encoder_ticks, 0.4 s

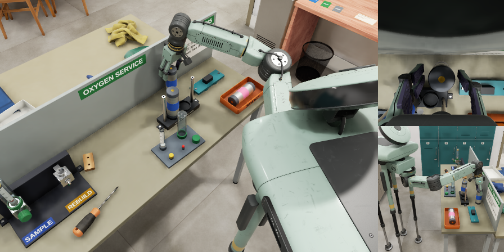R joints 21 107 -82 81 100 -89 30, 796 239 127, 19 12 -97, 54 -84 0, 72. Torso joints 611. Base. Camera -168 407 961, 61 -16 -78, -23 -97 3
2285,3270,1116,2968,3183,1035,2386,72,611,0,0,2048

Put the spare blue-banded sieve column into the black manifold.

2290,3254,1108,2984,3168,1048,2394,72,611,0,0,2048
